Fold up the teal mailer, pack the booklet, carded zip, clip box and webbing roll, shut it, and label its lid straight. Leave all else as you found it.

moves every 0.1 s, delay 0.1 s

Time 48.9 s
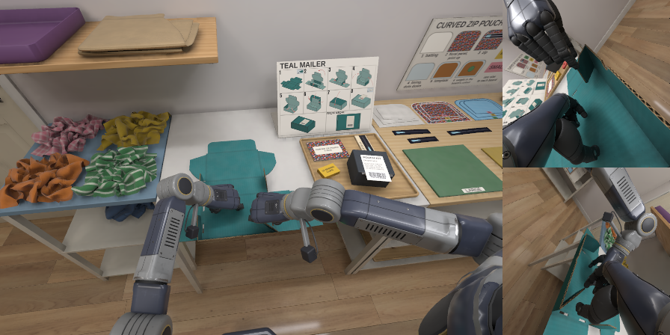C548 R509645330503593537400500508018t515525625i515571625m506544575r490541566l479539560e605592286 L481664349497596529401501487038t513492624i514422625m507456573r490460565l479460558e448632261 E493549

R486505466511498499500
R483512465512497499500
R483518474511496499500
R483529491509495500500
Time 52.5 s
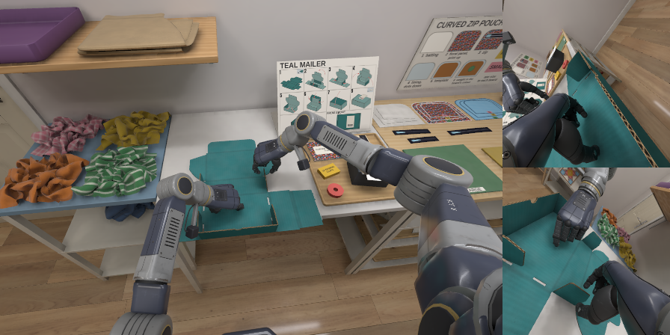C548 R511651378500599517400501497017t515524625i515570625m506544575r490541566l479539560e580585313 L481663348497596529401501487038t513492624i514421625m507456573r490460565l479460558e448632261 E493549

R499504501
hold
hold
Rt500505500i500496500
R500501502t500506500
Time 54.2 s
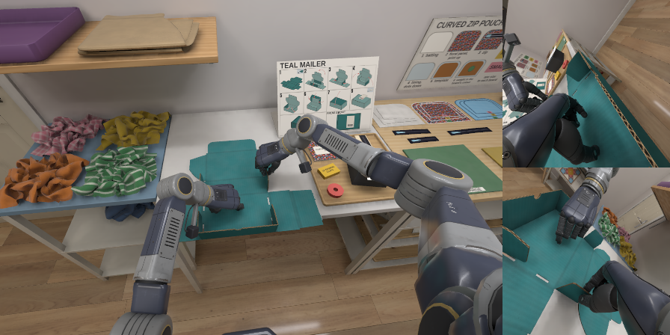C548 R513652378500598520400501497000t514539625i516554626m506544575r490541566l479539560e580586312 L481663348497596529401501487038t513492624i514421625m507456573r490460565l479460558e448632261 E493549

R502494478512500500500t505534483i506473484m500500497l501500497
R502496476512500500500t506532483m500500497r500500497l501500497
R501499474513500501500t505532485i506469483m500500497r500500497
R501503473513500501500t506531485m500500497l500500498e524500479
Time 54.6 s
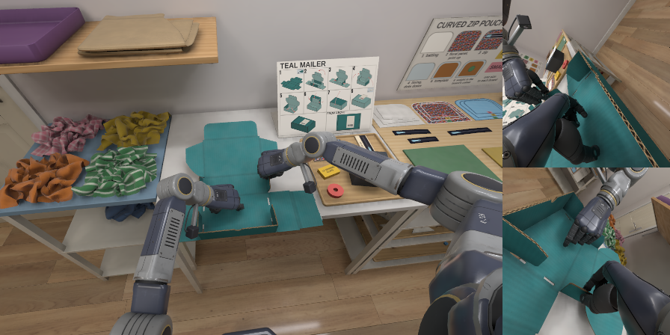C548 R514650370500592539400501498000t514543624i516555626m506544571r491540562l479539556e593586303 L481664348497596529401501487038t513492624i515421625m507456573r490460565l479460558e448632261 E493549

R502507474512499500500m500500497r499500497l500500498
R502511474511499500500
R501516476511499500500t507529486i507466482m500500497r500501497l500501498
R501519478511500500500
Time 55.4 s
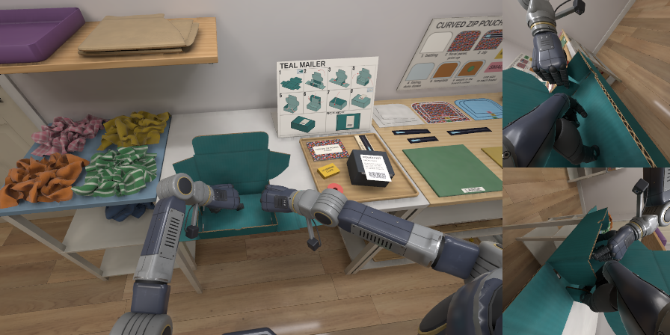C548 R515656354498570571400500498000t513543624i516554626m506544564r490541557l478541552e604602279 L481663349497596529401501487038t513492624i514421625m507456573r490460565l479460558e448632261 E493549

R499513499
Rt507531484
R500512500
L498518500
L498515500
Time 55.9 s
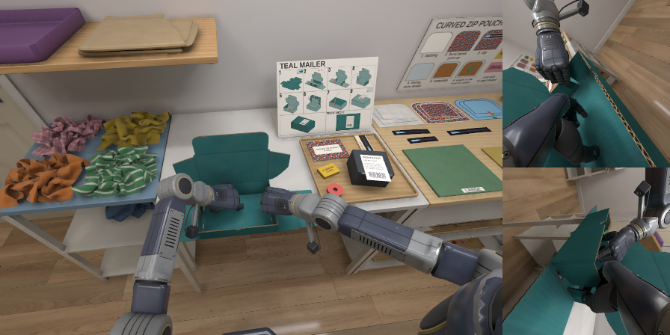C548 R515657354498569572400499498000t510543624i516554626m506545563r490542556l478542551e603604276 L481664349497596529401501487038t513492624i514421625m507456573r490460565l479460558e448632261 E493549

L497497499
L496476498498502497500
L494457497499502496500
L492453492498501496500t500501500m500500501r500500501l500500501
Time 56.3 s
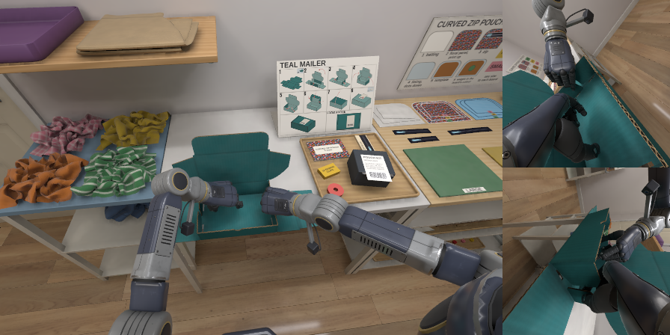C548 R515657352497569572400498498000t510543624i516554626m506545563r490542556l478542551e604604274 L480656347499596528401503488038t515489624i515417625m507456573r490460565l479460558e448631261 E493549

L490456491497501496500t500501500
L488462491496501496500
L484479489492502493500
L479495488488503491500
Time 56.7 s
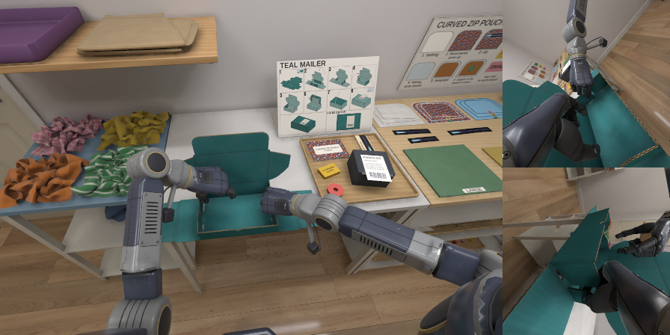C548 R515657353498569572400498498000t510543624i516554626m506545563r490542556l478542551e604604275 L475638343506597523401509490039t515490624i515417625m507456574r490460566l479460559e447629267 E493549

L476502488486503490500
L477503488487503491500
L486502492492502494500
hold
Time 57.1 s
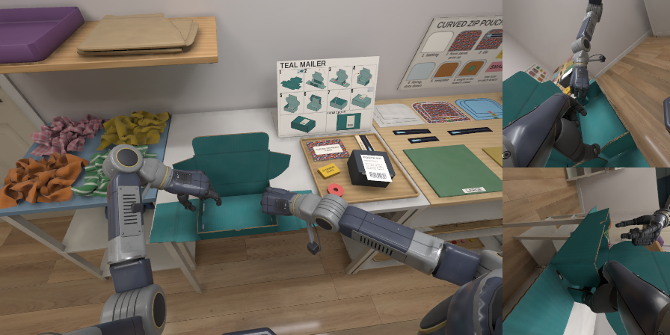C548 R515657353498569572400499498000t510543624i516554626m506545563r490542556l478542551e604604274 L466639337520598504403520491039t515490624i515417625m507456574r490460566l479460559e444627270 E493549

L500501500499500500500
hold
Li500499500
Lt516494501i501489499m499500505r500500502
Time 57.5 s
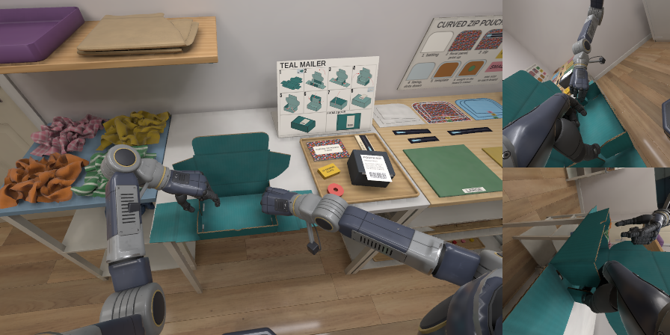C548 R515657353498569572400499498000t510543624i516554626m506545563r490542556l478542551e604604275 L466639336521598502403521491039t515490624i515417625m507456574r490460566l479460559e444627271 E493549

Lt543470494i504471494m498489532r499500517l500501507
Lt554446477i506457485m497446550r496473548l497493529
Lt536430460i508457477m498403528r493422545l487458544
Lt501434455i508474483m500404493r493403514l478425523
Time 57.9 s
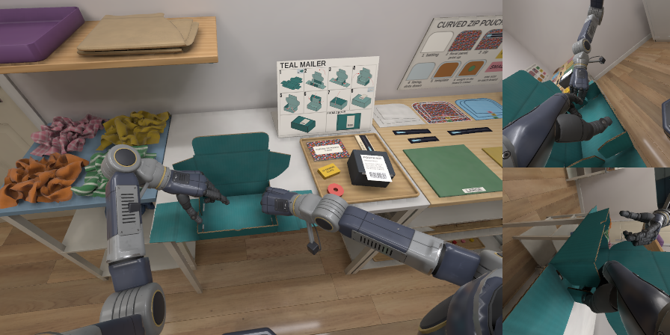C548 R515657353498569572400499498000t510543624i516554626m506545563r490542556l478542551e604604275 L466639336521598502403521491035t567452612i519379615m504426622r488449604l480458580e444627271 E493549

Lt485457471i506488490r496425483l484427495
Lt489482487i503493493m501487490r500473486l494464487
Lt495496498i501504502r500495496l500488490
Lt500501502i498527512m500523513r501511507l501500499
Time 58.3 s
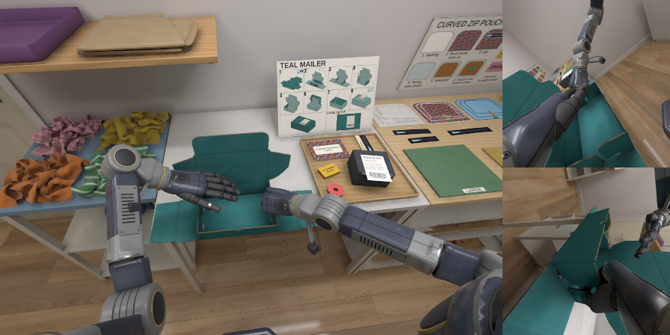C548 R515657353498569572400499498000t510543624i516554626m506545563r490542556l478542551e604604275 L466639336521598502403521491029t561399575i526359600m504351607r483361603l459383591e444627271 E493549

Lt502504503i497546509m500545512r502532512l504514507
Lt502504504i497548499m500555502r503546505l507536509
Lt503503501i499528494m500540492r503545496l507542501
Lt503502500i500512497m500519492l505530495
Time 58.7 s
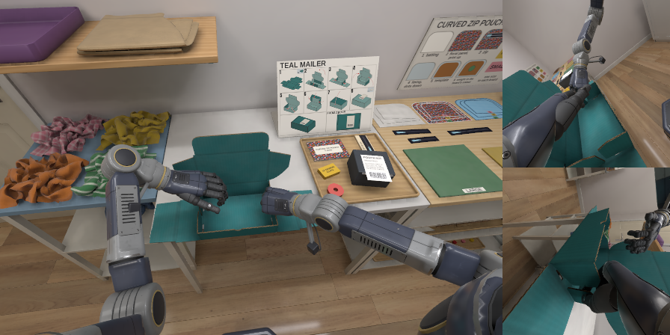C548 R515657353498569572400499498000t510543624i516554626m506545563r490542556l478542551e604604275 L466639336521598502403521491000t562402579i523411608m504405617r486402613l465409599e444627271 E493549

Lt502502501i500505498
Lr500504498l501504498
Lt504504501l500502498
Lt502501498l500502498
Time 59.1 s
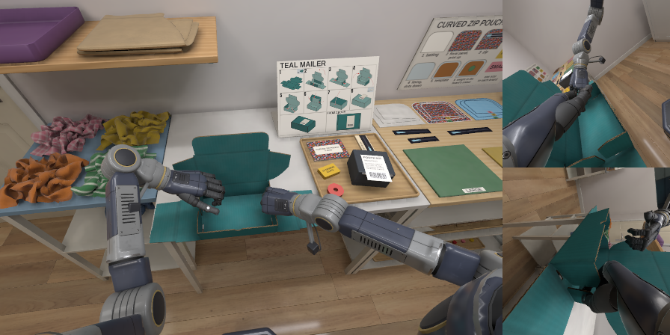C548 R515657353498569572400499498000t510543624i516554626m506545563r490542556l478542551e604604275 L466639336521598502403521491000t564404580i523419605m504415611r487421606l468430593e444627271 E493549

Lt502501497
Lt514508498
Lt514508499
Lt514509499
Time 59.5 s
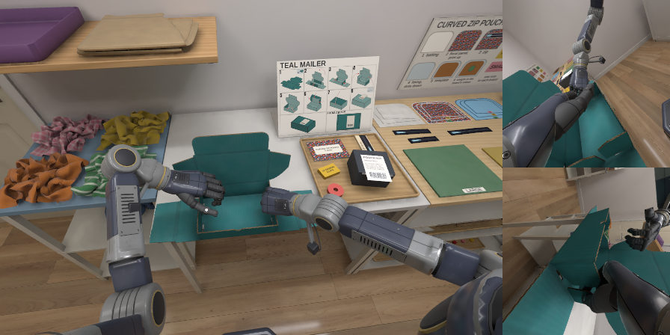C548 R515657353498569572400499498000t510543624i516554626m506545563r490542556l478542551e604604275 L466639336521598502403521491000t574409578i523419605m504415611r487421606l468431591e444627271 E493549

Lt513510498
Lt513510497
Lt512511497
Lt512511495
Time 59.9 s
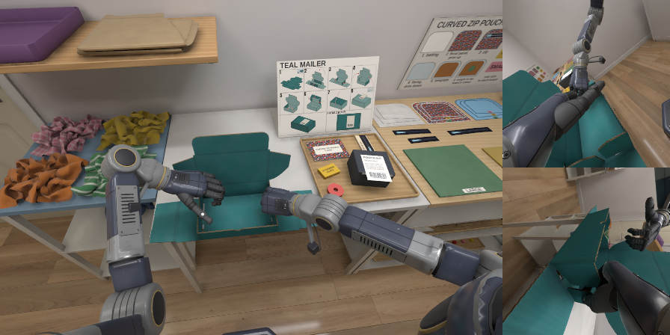C548 R515657353498569572400499498000t510543624i516554626m506545563r490542556l478542551e604604275 L466639336521598502403521491000t590421575i523419605m504415611r487421606l468431591e444627271 E493549

Lt510509494
Lt509510494
Lt508508493
Lt508510494
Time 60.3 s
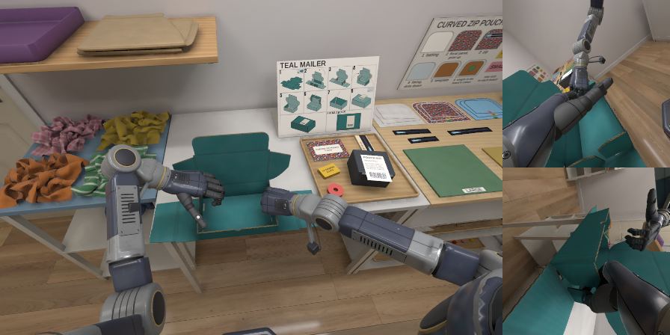C548 R515657353498569572400499498000t510543624i516554626m506545563r490542556l478542551e604604275 L466639336521598502403521491001t603433568i523419605m504415611r487421606l468431591e444627271 E493549

Lt508512495
L499500501t508512494
Lt507511493
Lt506509492
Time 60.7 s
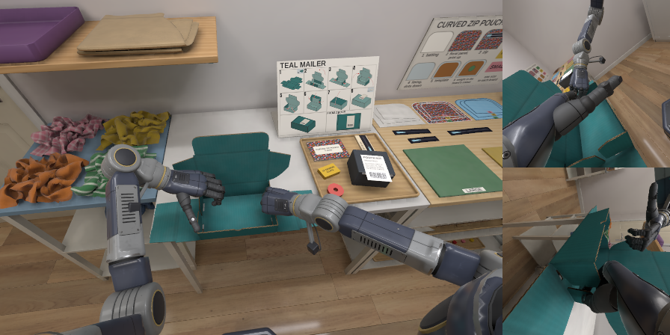C548 R515657353498569572400499498000t510543624i516554626m506545563r490542556l478542551e604604275 L466639337521598502403521491015t613447561i523419605m504415611r487421606l468431591e444627271 E493549

Lt504507494
Lt504509494
Lt504510495
L499512500500500499500t503511495
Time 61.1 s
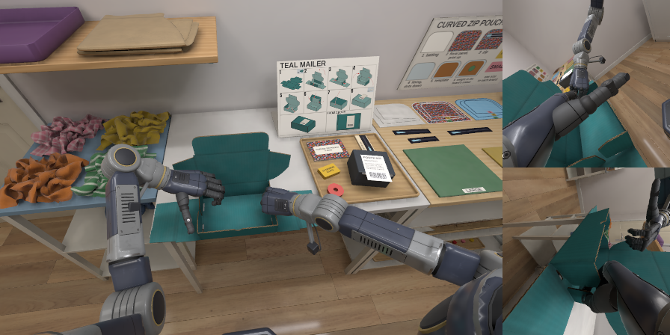C548 R515657353498569572400499498000t510543624i516554626m506545563r490542556l478542551e604604275 L466639337521598502403521491025t618457553i523419605m504415611r487421606l468431591e444627271 E493549

L499534498500500497500t503510495
L500548497500500496500
L500549497500499496500t501506497
L499544499t501508496
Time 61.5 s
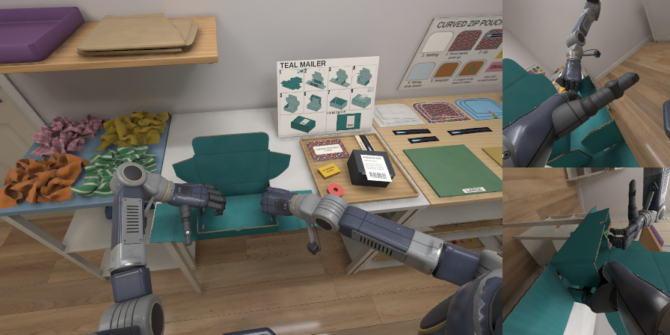C548 R515657353498569572400499498000t510543624i516554626m506545563r490542556l478542551e604604275 L467654336525597502404525491036t622468547i523419605m504415611r487421606l468431591e444629266 E493549

L499536502501500499500t502511495
L499525503t502513494
L499514503t501510495
L499507504
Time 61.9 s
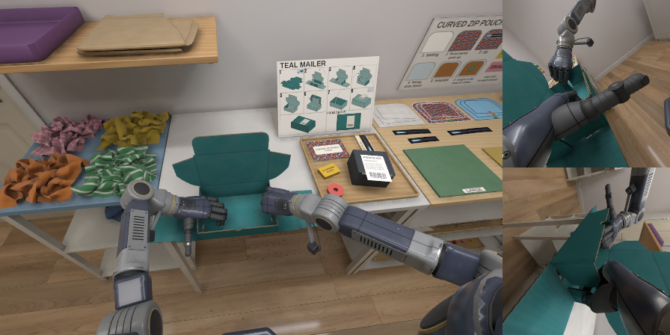C548 R515657353498569572400499498000t510543624i516554626m506545563r490542556l478542551e604604275 L467668336527596502404527491049t623481541i523419605m504415611r487421606l468431591e443630264 E493549

L499504506
L499504507
L498504508
L498506507
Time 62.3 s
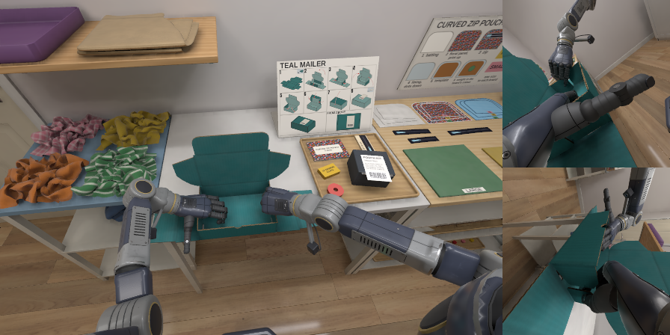C548 R515657353498569572400499498000t510543624i516554626m506545563r490542556l478542551e604604275 L466669339527596502404527491053t624485539i523419605m505415610r487421606l468431591e443630266 E493549

L499510505
L499514503
L499518502
L499519502
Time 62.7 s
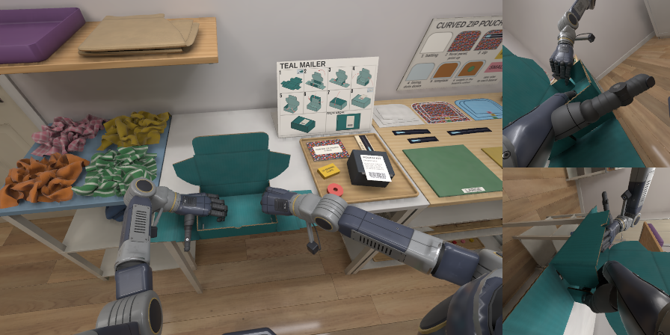C548 R515657353498569572400499498000t509543624i516554626m506545563r490542556l478542551e604604276 L466670342528596505404528492053t624485539i523419605m505415608r487421606l468431591e443629269 E493549

hold
Lm500501502
hold
hold
R499509501t505516494i503483493 L499518499
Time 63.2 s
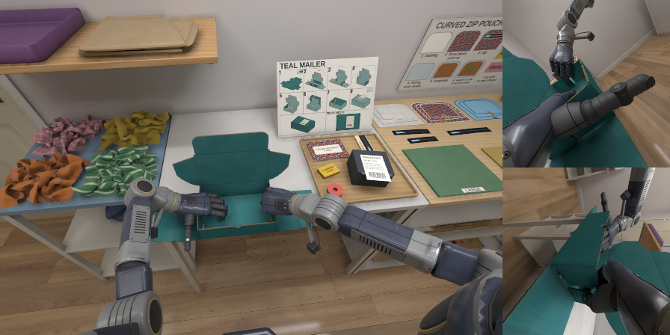C548 R515657354498569572400499498000t509543624i516554626m506545563r490542556l478542551e603604276 L466671343528596507404528492054t624485539i523419605m506414607r487421606l468431591e442629269 E493549

R499508501t500499500i500499500
R500507501t500499500i500501500 Lm499501502
R500504502t501498500i500503500
R499500502t501497500i500503500
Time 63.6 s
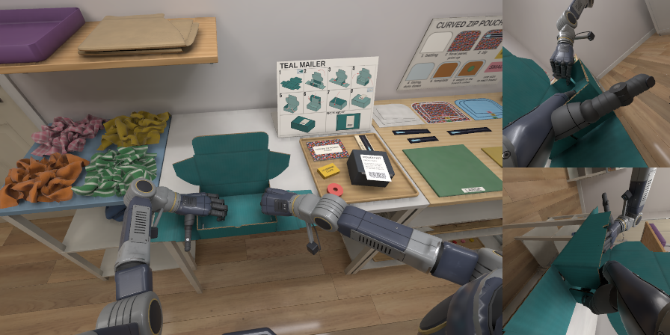C548 R515658353498570571400500498000t509541624i516556626m506545562r490542556l478542551e603604276 L466670343527596507404528492054t624485539i523419604m506414607r487421606l468431591e443629268 E493549

R499498502t502491500i499507499m500500502r500499502l500499501
R499497502t504485500i499513499m500497504r500497503l501497503
R499494502t504488500i499510499m500500505r500499506l501498505
R499479500t503493500m500498506r500499504
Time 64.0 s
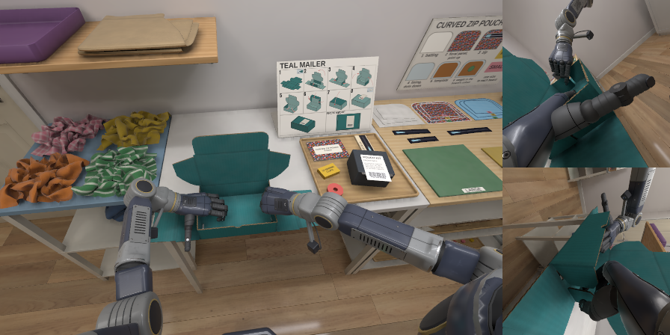C548 R515657353499571571400500498010t512530624i515566625m507543565r490540559l479539553e604603277 L466671342527596507404528492054t623485539i523419604m506414607r487421606l468431591e443629268 E493549

R500463497t502497500m500500507r500499503l500500502
R503460492501499499500r500500502l500500504
R506464486i500499500r500500502
R511472476503498500500m500501502r500500502
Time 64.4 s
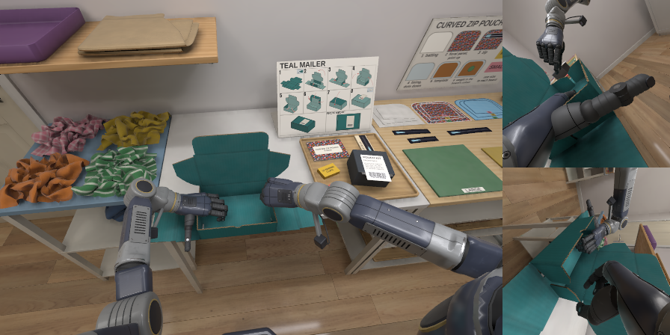C548 R517641349498570572400501497016t514525624i515569625m507543573r490540563l479539558e607598276 L466671342527596507404528492054t623485539i523419604m506414607r487421606l468431591e443629268 E493549

R515480470504497501500r500500502
R510490481
R502498496500499500500
R498502502
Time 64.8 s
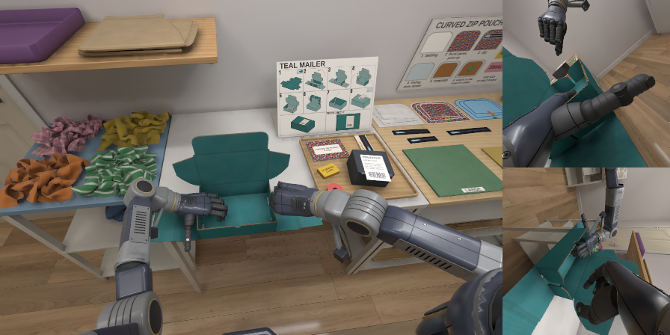C548 R521633340496567575400500494016t514525624i515569625m507544574r491540565l479539559e614592266 L466671343527596507404528492054t623485539i523419604m506414607r487421606l468431591e442629268 E493549

hold
hold
Rt500496501i500505501m499500504
Rt500485502i502517502m499504521
Rt501475501i504528501m498524542
